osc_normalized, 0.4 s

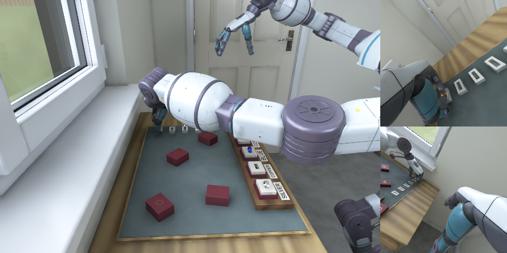R 589 -512 265, 0 0 -100, 100 0 0, 119, tips 21 -14 152, 30 130 154, 6 130 155. L 935 -246 25, 17 -7 -98, -4 100 -8, 7, tips 24 -37 133, 27 -74 136, 9 -55 88. Base. Camera 843 619 452, -4 -90 -44, -100 5 -1

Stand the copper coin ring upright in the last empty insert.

[0.000, 0.000, 0.000, 0.000, 0.000, 0.000, -1.00, 0.000, 0.000, 0.000, 0.000, 0.000, 0.000, 0.000, 0.000, 0.000, -0.001, 0.000, 0.062, 0.000, 0.000, 0.000, 1.00, 0.001, -0.020, -0.004, 0.002, 0.017, -0.006, 0.000, 0.000, -0.018, 0.000, 0.000, 0.000]
